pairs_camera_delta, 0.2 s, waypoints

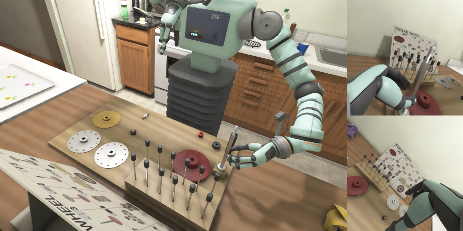R -13 -210 569, -7 78 62, -48 52 -70, 56, tips 13 -8 104, 13 84 106, 5 37 62. L 173 112 550, -80 5 59, 49 -52 70, 23, tips 13 -21 104, 18 -56 105, 4 -57 105. Base. Camera 541, 7 -78 -62

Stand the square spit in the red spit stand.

R: position x=-25 y=+32 z=+1 rotation rx=-1.3 ry=+1.8 rz=-1.5 grip=-16 thumb thumb_x=+0 thumb_y=+13 thumb_z=+1 index index_x=+0 index_y=-10 index_z=-1 middle middle_x=+0 middle_y=+0 middle_z=+0 | L: position x=-8 y=+4 z=+7 grip=-8 thumb thumb_x=+0 thumb_y=-4 thumb_z=+0 index index_x=+0 index_y=+5 index_z=+0 middle middle_x=+0 middle_y=+5 middle_z=+0 | base forward=+0 left=+0 turn_left=+0.0
